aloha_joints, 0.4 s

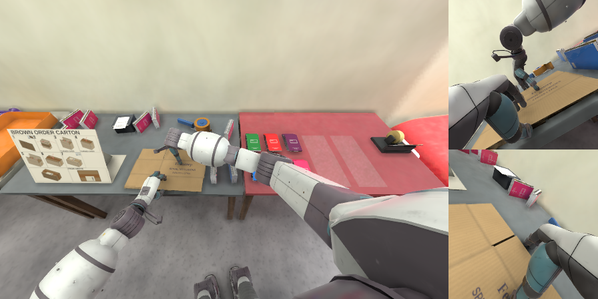R joints 55 11 -66 76 18 -67 51, 728 119 24, -5 -1 -100, 98 17 -6, 119, tips 22 -12 151, 30 130 154, 6 130 154. L joints 0 46 -29 117 -20 -28 59, 531 207 38, 48 -13 -87, -84 23 -49, 40, tips 21 -28 153, 30 -88 155, 6 -88 154. Torso joints 554. Base. Head -14 52. Camera 119 -19 768, 60 -15 -78, -25 -97 0
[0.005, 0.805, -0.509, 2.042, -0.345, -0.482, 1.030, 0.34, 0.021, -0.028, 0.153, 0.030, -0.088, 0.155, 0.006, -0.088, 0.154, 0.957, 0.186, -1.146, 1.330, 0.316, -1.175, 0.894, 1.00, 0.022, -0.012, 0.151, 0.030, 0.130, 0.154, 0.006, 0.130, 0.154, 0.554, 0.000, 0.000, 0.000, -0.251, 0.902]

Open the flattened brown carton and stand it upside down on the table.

[0.106, 0.871, -0.604, 2.040, -0.210, -0.551, 0.998, 0.34, 0.021, -0.028, 0.154, 0.030, -0.089, 0.155, 0.006, -0.089, 0.154, 0.956, 0.178, -1.146, 1.303, 0.336, -1.171, 0.882, 0.90, 0.023, -0.009, 0.152, 0.031, 0.130, 0.153, 0.006, 0.123, 0.156, 0.553, 0.000, 0.000, 0.000, -0.253, 0.902]
